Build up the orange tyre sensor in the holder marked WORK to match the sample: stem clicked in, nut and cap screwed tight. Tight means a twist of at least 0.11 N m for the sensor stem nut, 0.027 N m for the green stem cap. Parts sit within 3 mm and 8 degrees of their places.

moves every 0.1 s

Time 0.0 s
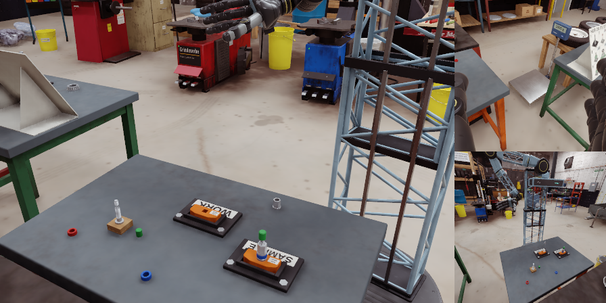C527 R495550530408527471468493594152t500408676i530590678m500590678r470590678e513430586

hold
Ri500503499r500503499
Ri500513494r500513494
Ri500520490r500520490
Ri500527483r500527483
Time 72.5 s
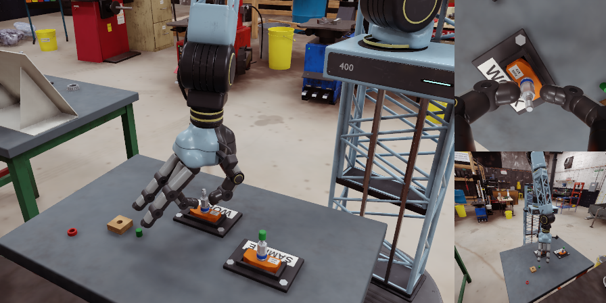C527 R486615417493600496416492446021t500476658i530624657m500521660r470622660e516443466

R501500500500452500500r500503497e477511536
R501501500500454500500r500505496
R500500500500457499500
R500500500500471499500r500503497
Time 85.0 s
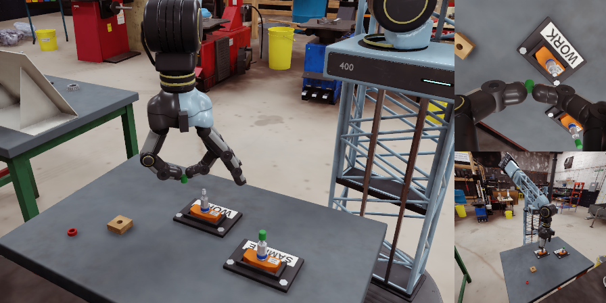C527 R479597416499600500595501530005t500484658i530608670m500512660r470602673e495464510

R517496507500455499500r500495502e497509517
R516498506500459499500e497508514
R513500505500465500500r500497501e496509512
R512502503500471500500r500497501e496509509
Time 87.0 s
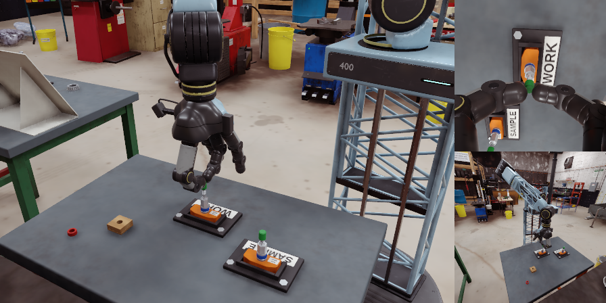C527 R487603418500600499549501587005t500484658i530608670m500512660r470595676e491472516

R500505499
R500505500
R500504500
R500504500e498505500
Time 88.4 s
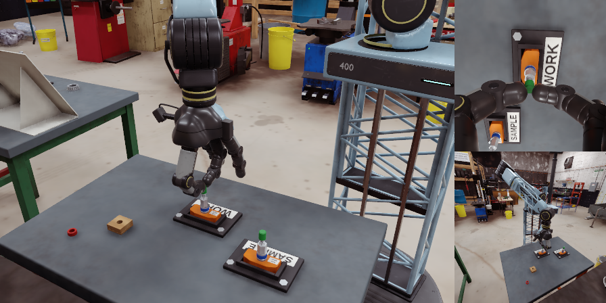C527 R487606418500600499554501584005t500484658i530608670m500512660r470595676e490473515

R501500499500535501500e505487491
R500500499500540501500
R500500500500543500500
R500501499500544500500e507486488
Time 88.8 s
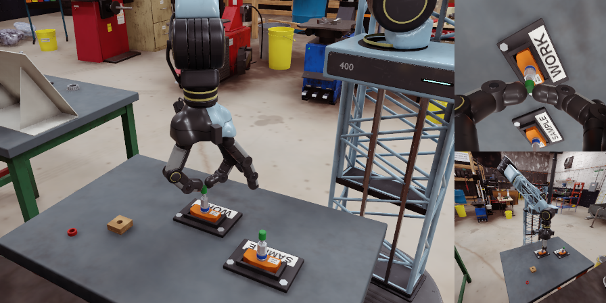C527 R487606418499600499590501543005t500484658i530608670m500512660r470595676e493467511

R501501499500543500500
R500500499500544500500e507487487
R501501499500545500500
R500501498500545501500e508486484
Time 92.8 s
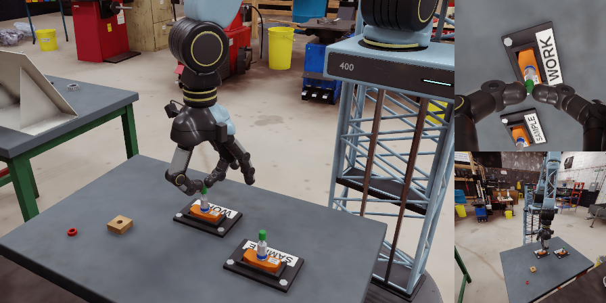C527 R487606418500600499574501567005t500484658i530608670m500512660r470595676e538435445

R500500500500487500500t500498500m500502500e503500496
R500500500500477500500
R500500501500461500500t500496500i500504497m500504500r500507497
R499500501500448500500t500498500i500508494r500516491
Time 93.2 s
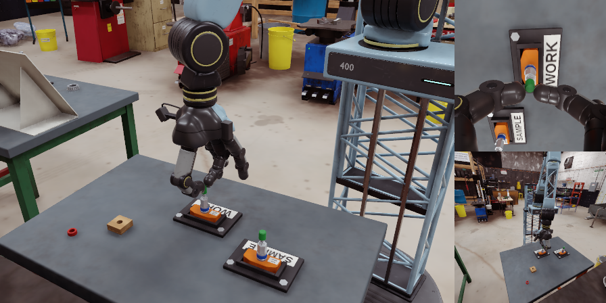C527 R487606418500600500548501588010t500482658i530609670m500515660r470596675e537435446

R499500501500441500500i500510492r500517491
R499500500500440500500i500508494r500516490
R499500500500440500500m500501500r500513490
R499500499500441500500i500512490r500511491
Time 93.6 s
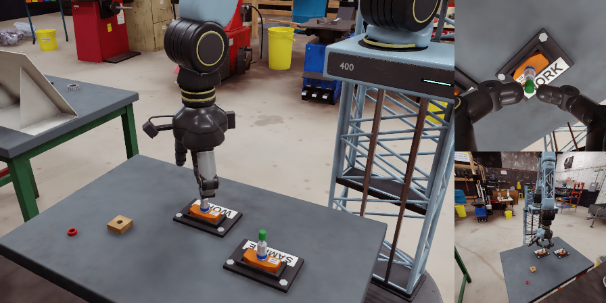C527 R486606418500600500465500594013t500480658i530615665m500517660r470616664e531435455

R499500499500441499500i500509492e480504526
R500500499500441499500i500505496
R499500500500441499500i500503497r500502498
R500500499500441500500
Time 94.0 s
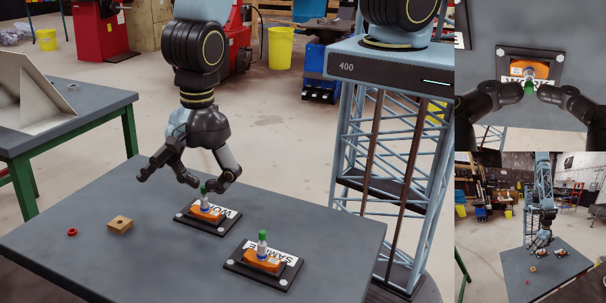C527 R486606418501600501406500534014t500480658i530623658m500518660r470624657e524437464

R500500499500442500500e482507526
R500500500500443499500
R500500500500444499500
R501500499500445499500
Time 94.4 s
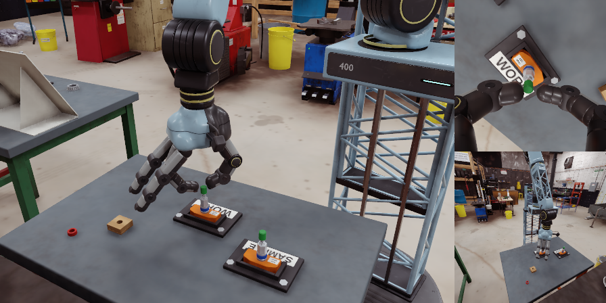C527 R486606418500600501412501453014t500480658i530625657m500518660r470624657e517440474

R501500499500447500500
R500500500500448500500e483511523
R501500500500449499500
R501501500500450499500
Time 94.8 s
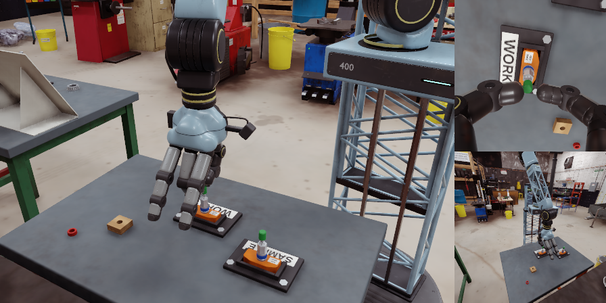C527 R486606417499600501460501408014t500480658i530625657m500518660r470624657e510444483

R501500500500450500500
R502500500500450500500e486513520
R501500500500451500500
R500501501500451499500
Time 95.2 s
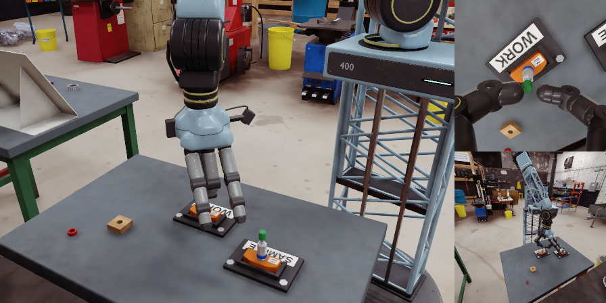C527 R487606417499600500540501408014t500480658i530625657m500518660r470625657e505449491

R501500501500452500500e488515520
R501500501500453500500
R500500501500453500500
R500501500500454500500e488517518
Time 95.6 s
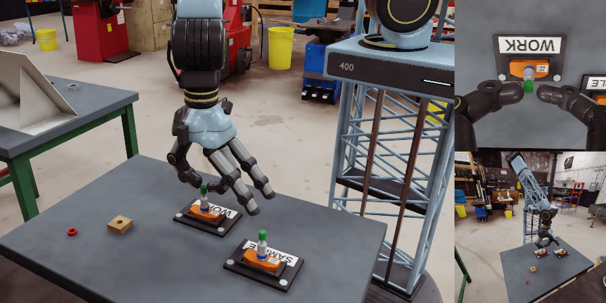C527 R487606418499600500589501455014t500480658i530625657m500518660r470624657e500455499

R500500500501455500500
R500500501500456500500
R500500500500456500500e490516516
R500500501500456500500
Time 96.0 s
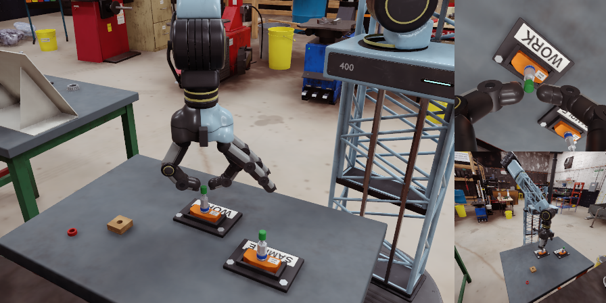C527 R487606418499600499598501518014t500480658i530625657m500518660r470624657e496462506

R499500501500456499500
R500500500500456499500e492516513
R500501500500457500500
R499500500500457500500e493515511
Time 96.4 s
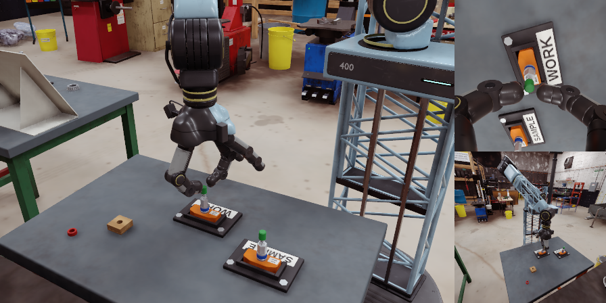C527 R487606418500600499574501568014t500480658i530625657m500518660r470625657e492468512

R500500500500464500500
R500500500500480500500
hold
hold
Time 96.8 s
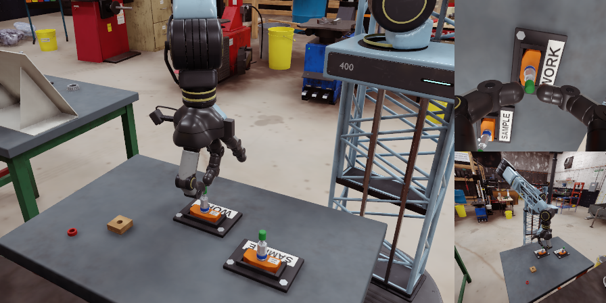C527 R487606418500600499540501592014t500480658i530625657m500518660r470624657e491472514

hold
R500500501500502500500t500503500m500497500
R500500501500504500500t500505500m500495500
R500500501500505500500
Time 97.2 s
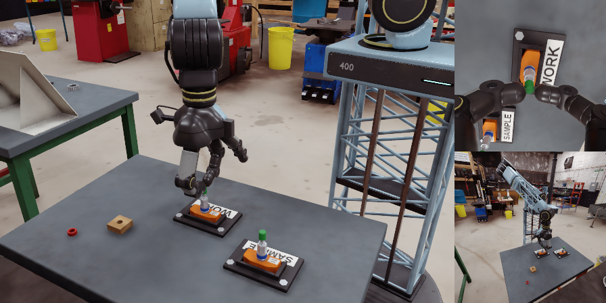C527 R486606418500600499544501590008t500483658i530625657m500514660r470624657e491471514

R500500500500505500500t500504500m500495500
R500500500500506500500t500504500m500495500e500501500
R500500500500509500500t500499499m500498499r500500501
R500501501500519500500t500501498i500496503m500496497r500498502
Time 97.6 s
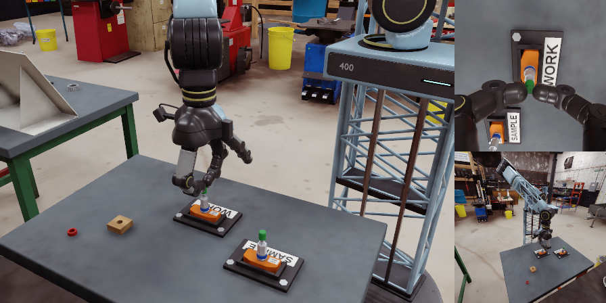C527 R486606418500600499554501584005t500484658i530624657m500512660r470625656e491471514

R501501500500530500500t500502498i500493506r500494505e504490492
R501500499500538500500t500504499i500492506m500495498r500493506
R501500499500541500500t500504498i500493506r500492506e506488488
R501500500500543501500i500492506m500494497r500492506
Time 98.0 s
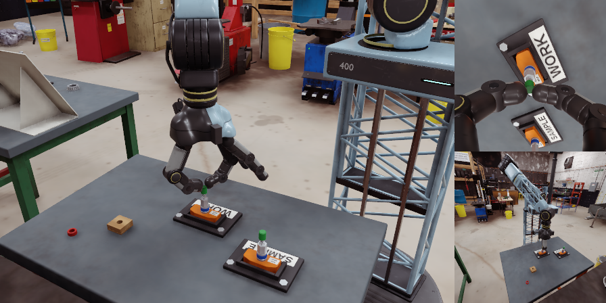C527 R487606418499600499590501544005t500484658i530616664m500512660r470616664e493466510

R501501500500544501500t500504498i500492505r500492506e508485486
R500501499500545500500t500505497i500492505m500493496r500492505
R500501499500545500500i500492505r500492505
R500501499500545500500i500492505r500492505e509486484
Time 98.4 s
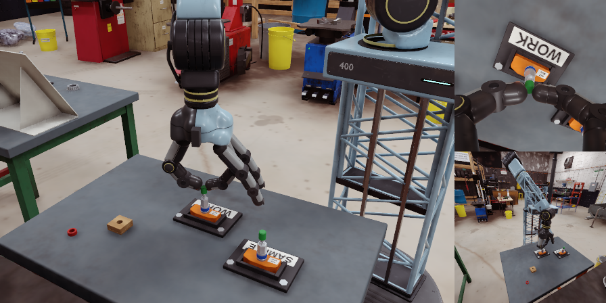C527 R487606418498600500598501481005t500484658i530606671m500512660r470607670e497459503

R501501499500545500500i500492505r500492505
R500501500500545500500i500492504r500492504
R500500499500546500500e510487482
R500500499500547500500t500505498r500495502
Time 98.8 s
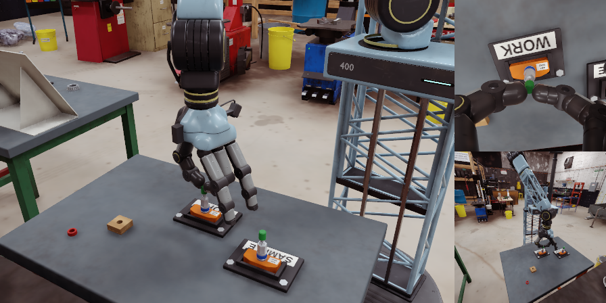C527 R487606418499600500572501430005t500484658i530597675m500512659r470598675e502453496

R500501499500548500500i500497501r500496502e511488482
R500500499500549500500
R500500499500550500500
R499501499500550501500e512488479
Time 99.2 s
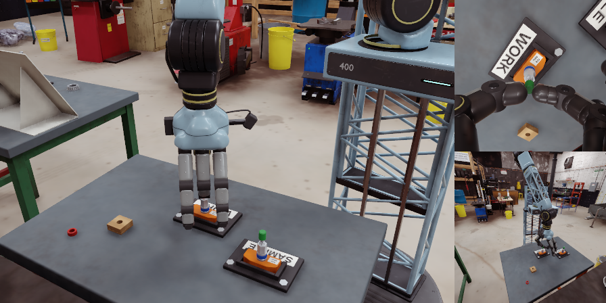C527 R487606417500600501499501400005t500484658i530595676m500512660r470594676e507447488

R499501499500550500500
R499501500500551500500
R499501500500551500500
R499501500500552501500e515490479
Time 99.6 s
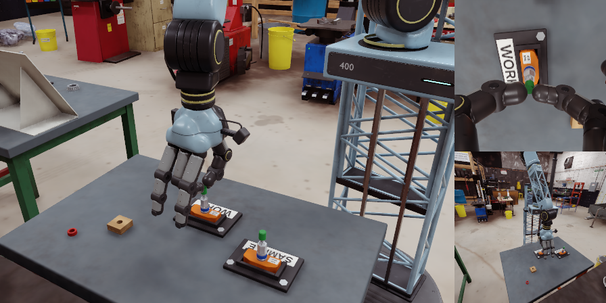C527 R486606417500600501433501426005t500484658i530594676m500512660r470594676e512443479

R499501500500553501500
R499501501500555500500
R499501500499556500500
R500501501500557500500e515493479
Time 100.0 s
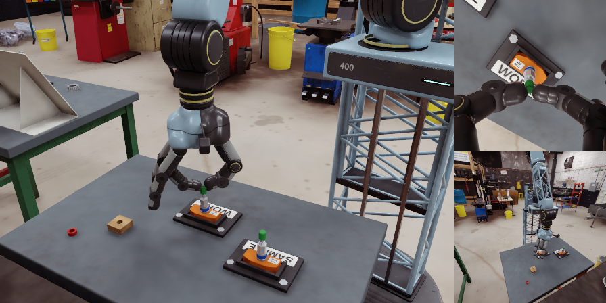C527 R486606418501600500400501497005t500484658i530594676m500512660r470594676e519439471

R500501501500558501500
R500501501500558501500
R500501500500558500500e516495479
R500501501500558500500
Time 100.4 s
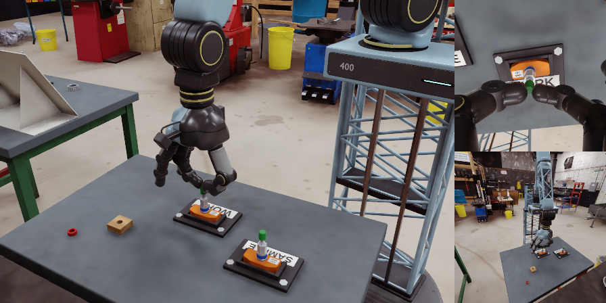C527 R486606418501600500432501573005t500484658i530594676m500512660r470594676e526437462

R500501501500558500500
R501501501500558500500e516497477
R501501501500558500500
R501501501500558500500e517499477
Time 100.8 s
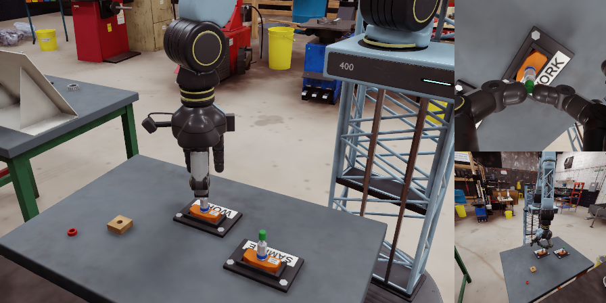C527 R486606419501600498509502600005t500484658i530594676m500512660r470594676e532435453

R502501500501558500500
R502501500501558500500e518501476
R501501499500550500500
R501501500500528500500
